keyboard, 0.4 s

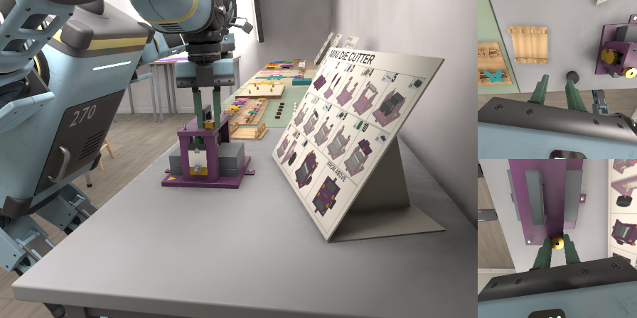R -69 171 732, 0 100 0, 100 0 6, 23. L -57 124 1045, 0 100 1, -44 1 -90, 34. Base. Camera 311, -1 33 94, 100 4 0

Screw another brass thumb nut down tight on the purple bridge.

R> s1 q15 z11
